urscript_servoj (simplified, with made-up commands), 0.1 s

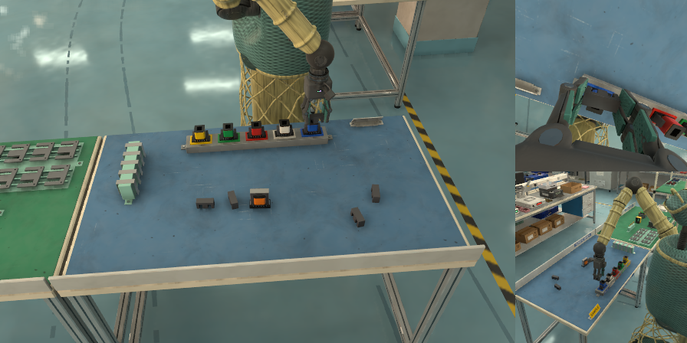R joints 137 13 39 126 -61 -40 78, 544 -6 130, 1 0 -100, 0 -100 0, 54. Torso joints 614. Base. Camera 1687 -350 1027, -71 8 -70, 15 99 -4
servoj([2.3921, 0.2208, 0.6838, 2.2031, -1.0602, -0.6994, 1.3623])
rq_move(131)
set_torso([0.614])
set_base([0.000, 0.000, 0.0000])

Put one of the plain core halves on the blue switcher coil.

servoj([2.4240, 0.1923, 0.6657, 2.2556, -1.0467, -0.6470, 1.4648])
rq_move(153)
set_base([0.000, 0.000, 0.0003])
